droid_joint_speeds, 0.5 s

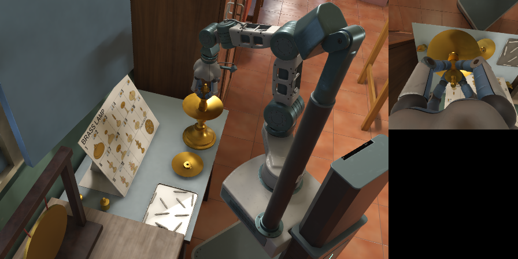R joints 34 -55 3 113 0 63 -71, 501 25 266, 1 0 -100, -4 100 0, 19, tips 0 -19 157, 20 0 157, 0 19 157, -18 0 157. Torso joints 570. Base. Camera -376 748 1217, 55 -43 -72, -56 -83 7

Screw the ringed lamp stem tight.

[-0.16, 0.21, -0.06, 0.08, 0.01, -0.01, 2.13, 0.98, 0.000, 0.000, 0.000, 0.000, 0.000, 0.000, 0.000, 0.000, 0.000, 0.000, 0.000, 0.000, 0.002, 0.000, 0.000, 0.000]
